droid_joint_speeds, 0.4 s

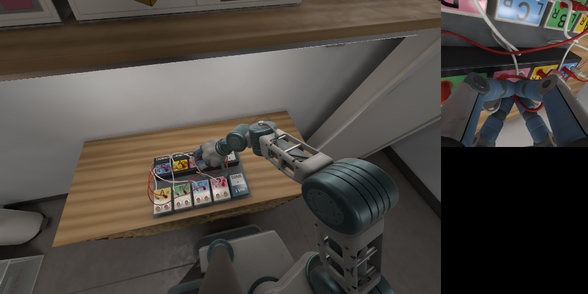R joints -22 -82 36 90 -33 28 -20, -76 516 100, -55 19 -81, -67 48 57, 6, tips 0 -11 156, 10 0 157, 0 14 158, -13 0 157. Torso joints 522. Base. Head 78 60. Camera -46 228 697, 10 49 -87, 98 -21 0

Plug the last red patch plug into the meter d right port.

[0.01, -0.01, 0.02, 0.01, 0.01, -0.02, -0.02, 1.00, 0.000, 0.014, -0.012, -0.017, 0.000, -0.022, 0.000, -0.017, -0.022, 0.019, 0.000, -0.022, 0.000, 0.000, 0.000, 0.000, 0.00, 0.00]
